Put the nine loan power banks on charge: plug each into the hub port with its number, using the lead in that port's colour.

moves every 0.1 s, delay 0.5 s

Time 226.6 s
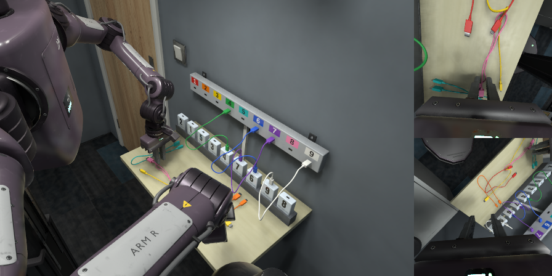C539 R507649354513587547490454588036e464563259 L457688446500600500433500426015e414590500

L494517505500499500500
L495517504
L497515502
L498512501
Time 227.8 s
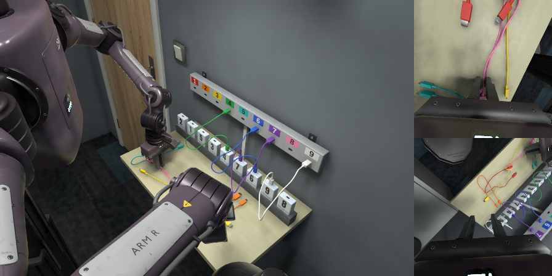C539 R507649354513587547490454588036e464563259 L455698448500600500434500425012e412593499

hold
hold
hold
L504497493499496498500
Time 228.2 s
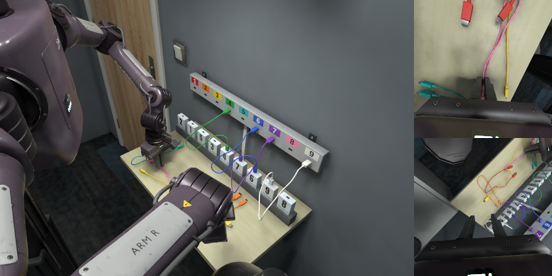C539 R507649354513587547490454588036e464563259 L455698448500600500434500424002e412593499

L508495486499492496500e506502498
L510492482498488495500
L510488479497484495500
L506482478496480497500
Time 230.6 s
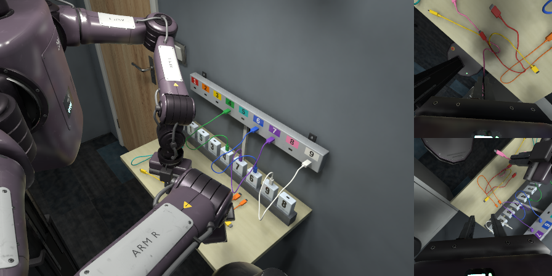C539 R507649354513587547490454588036e464563259 L475674392494600494599506491002e464579463

L516524488504476499500
L514523490503483499500
L512522491501490498500
L508520493498498498500
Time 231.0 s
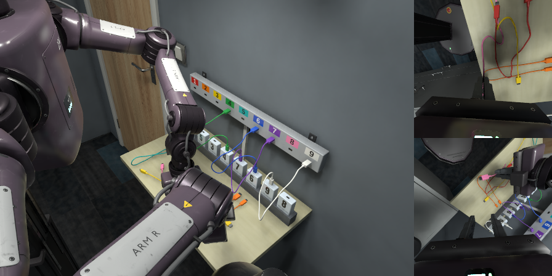C539 R507649354513587547490454588036e464563259 L486681383502599485589505546002e462590458

L505516495496505498518
L502510498497505498500
hold
hold
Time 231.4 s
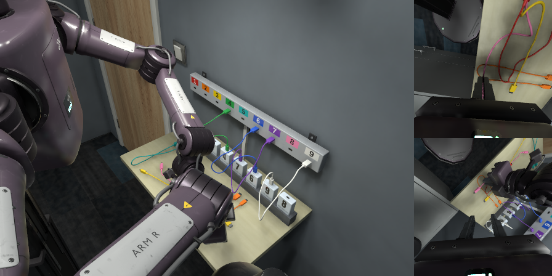C539 R507649354513587547490454588036e464563259 L493692377507599491569502572002e462597447

L499499500
hold
hold
L497492502
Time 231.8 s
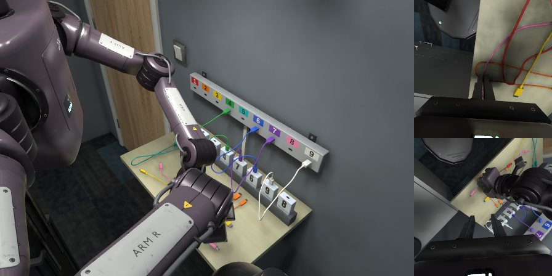C539 R507649354513587547490454588036e464563259 L495698375509599487572503570002e461598446

L496484502
L495475503e504489509
L492468505499500500500e505486513
L487465510498500499500
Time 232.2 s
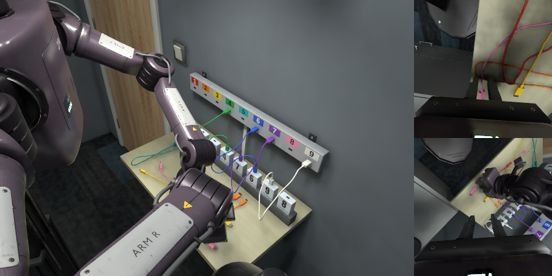C539 R507649354513587547490454588036e464563259 L496698375509599487572502570020e461598446

L482466516497500498500
L478469522496500497500
L476471526495500496500
L476474526494500495500
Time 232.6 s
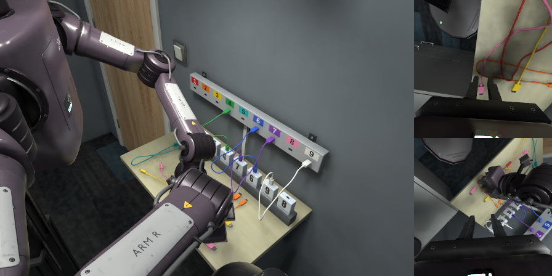C539 R507649354513587547490454588036e464563259 L494690376509599487572503570020e462594451

L477477523494500496500
L482481518496500497500e482489529
L487486513497500498500
L493493507
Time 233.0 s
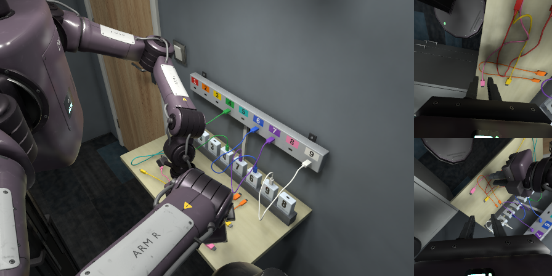C539 R507649354513587547490454588036e464563259 L488677382512598483572503569020e459591463

L497498503
hold
hold
hold
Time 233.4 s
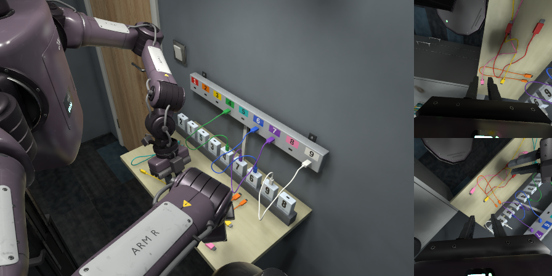C539 R507649355513587547490454588036e464563259 L478666393519595475572504569020e448586482

hold
hold
hold
L498499501
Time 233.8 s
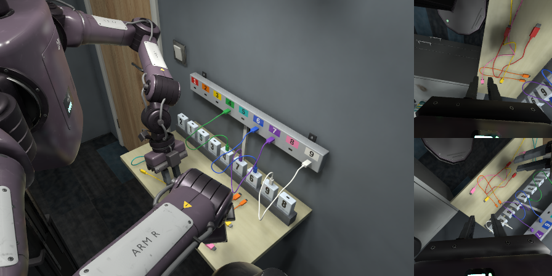C539 R507649354513587547490454588036e464563259 L477665394519595474572505569020e447585483

hold
L499499501500500499500
hold
L498500501
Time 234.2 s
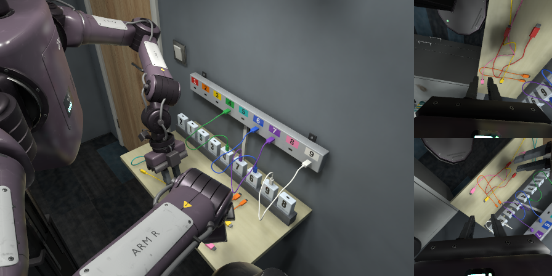C539 R507649354513587547490454588036e464563259 L477665394519595474572505569020e447585483

B500501503
B499503515
B498507533
R498499503500500500500 B497510549
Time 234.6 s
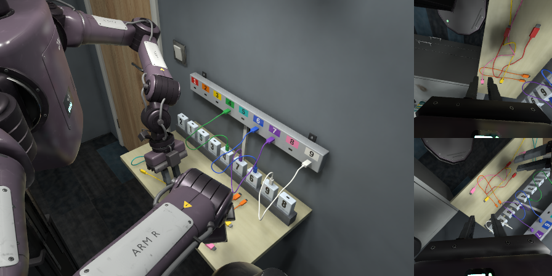C539 R507649354513587547490454588036e464563259 L477665394519595474572504569020e447585484

B496511555
B496511552
B497509541
B499505523
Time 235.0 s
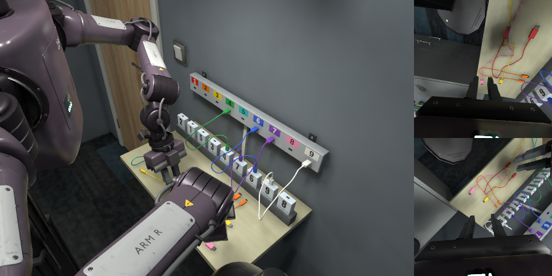C539 R507649358512587548487453588036e469563264 L476665396520595475570504571020e441585487

hold
hold
hold
R499499500
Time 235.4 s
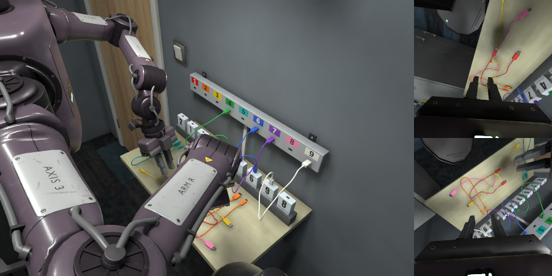C539 R505649382504587549474454585036e482563281 L468665415524594478558504582020e420585497

hold
hold
hold
hold
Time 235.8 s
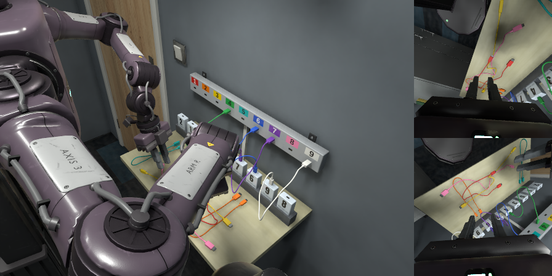C539 R505649383503587549472453584036e483563282 L467665416525595479556504583020e419586497

hold
hold
hold
hold
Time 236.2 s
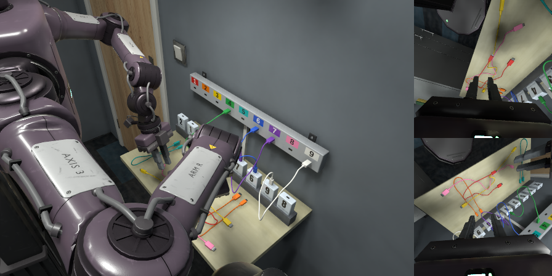C539 R504649384503587549472454584036e483563282 L467665416525595479556504583020e419585498

hold
hold
hold
hold
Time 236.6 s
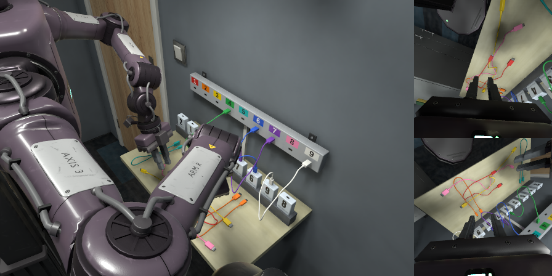C539 R505649383503587549472453584036e483563282 L467665416525595479556504583020e419585497

hold
hold
hold
hold
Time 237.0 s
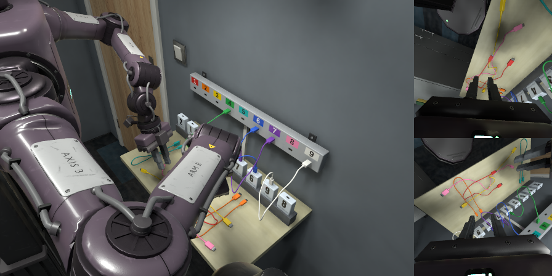C539 R505649384503587549472453584036e483563282 L467665416525595479556504583020e419585498

hold
hold
R503498500498495497492 L493500506499498498516
R508497500495489494500 L487502512497495495500
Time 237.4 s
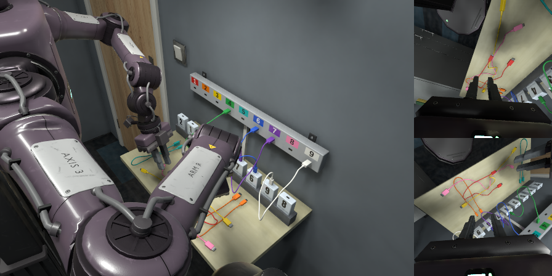C539 R505649384503587549472453584036e483563282 L467665416525595479556504583020e419585497

R513497500491483492500 L480506519495492492500
R517498500489478490500 L474509524493490490500
R519499500488473489500 L470509529493489487500
R520500499487471489500 L469508532493489486500e407493511
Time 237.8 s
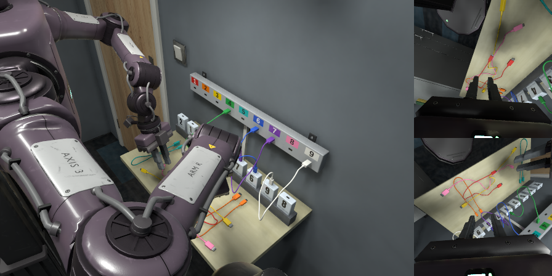C539 R505649383503587549471454584036e483563282 L467665416525594479556504583020e417586499

R517504498486470490500 L470504536497490483500e410488500
R513510499485469490500 L471500541503492480500e426480494
R510518501485468490500 L472494546510495478500
R505526502484467491500e521497545 L475489550516497477500
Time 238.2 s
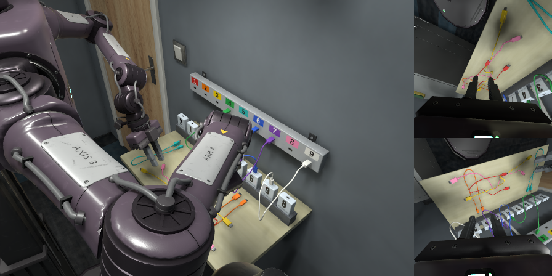C539 R512648383502593538442470576028e491561290 L458668425539589475545505589036e389586508

R500533504483466492500e519500550 L479486548520497478500
R496538506482466493500 L482486542520498480500
R492542506481466494500 L485488532517499484500
R490542506481466496500 L489490522512499489500
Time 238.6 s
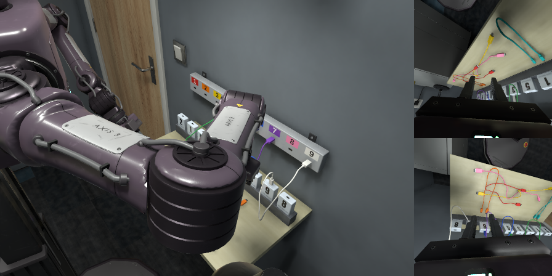C539 R519651383504598518410495544028e500558305 L445669442564575482533495594036e357578507

R490539505481468498500 L494494512507499493500
R491535504483472499500 L497497503
R493528504486478500500 L499499498
R495520502490485501500
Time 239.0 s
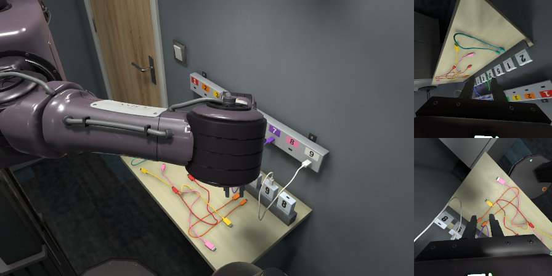C539 R519665385510599498400510500028e506559322 L437664460582557500525464590036e351574505

R497512500494491501500
R498505499497496500500
R499500499
hold
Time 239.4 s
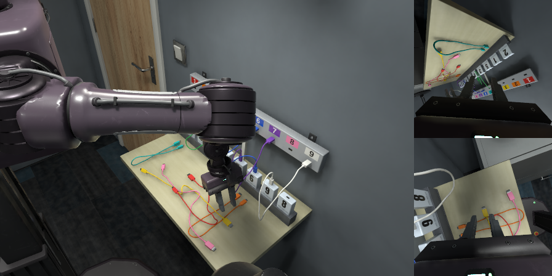C539 R515684388520595475415505447028e506570353 L433662467588547508519451585036e350574505

hold
hold
hold
hold
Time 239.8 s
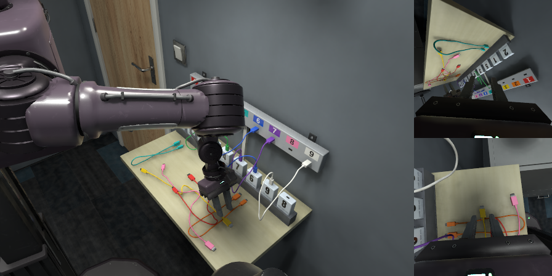C539 R514689389523592470422499437028e504572358 L434662466588547508519451585036e350574505

R500499498 L501499497
hold
R500500498
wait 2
R500505498501500500500
R502512496e499514494
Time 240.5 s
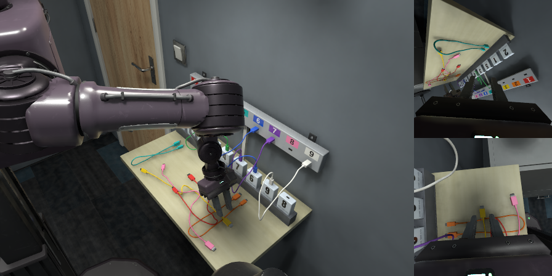C539 R514688389523593470422499438028e504572358 L434662466588547507519451585036e350575505

R503517494501500501500e498518495 L500500498
R504518494e497514498
R503515496e497512499
R501512497e497512499
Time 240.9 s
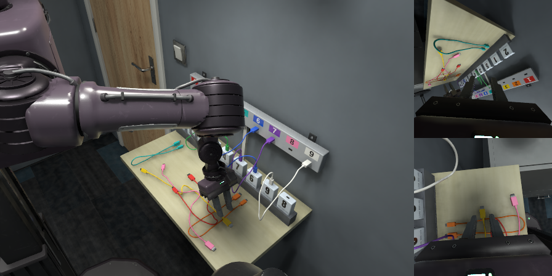C539 R515689389523593470422499437028e504572358 L434662466588547507519451585036e350575505

R500506498
R500501499 L499499499
hold
R500500499500500500472
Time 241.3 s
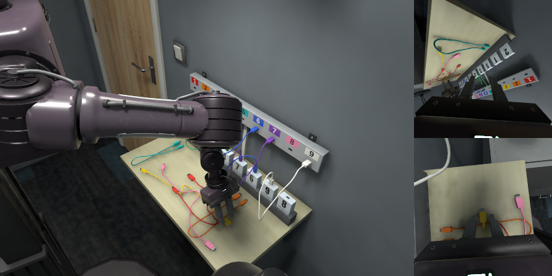C539 R516697387522593471422499438028e503579355 L434662466588547508519451585036e350575505

hold
R499499498
R499499498
hold
hold
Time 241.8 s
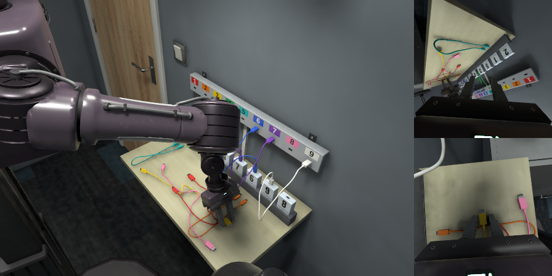C539 R516699387522593471422499438028e503581355 L434662466588547507519451585036e350575505

hold
hold
hold
hold
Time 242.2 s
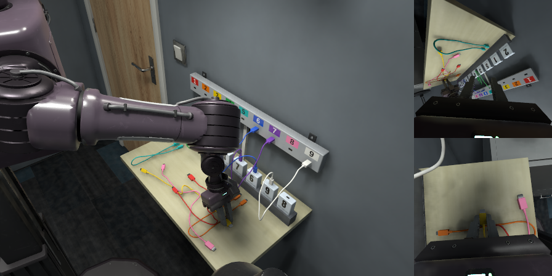C539 R516699387522593471422499438015e503581355 L434662466588547507519451585036e350575505

hold
hold
R499491499
R498481500501499500500
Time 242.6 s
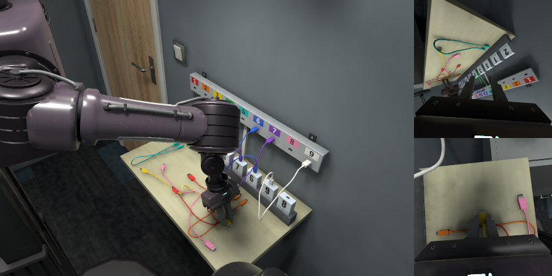C539 R516699387522593471422499437015e503581355 L434662466588547507519451585036e350575505

R493471502502494501500
R486465505502489502500
R479460511504483502500
R473458514505478502500
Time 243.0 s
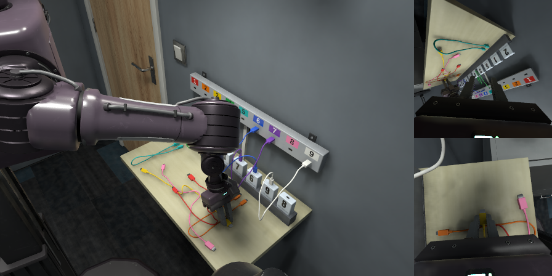C539 R516697387522593471422499437015e503580355 L434662466588547507519451585036e350575505

R470457516505476501500
R471458516505477500500
R472458518506479499500
R473458520508482498500
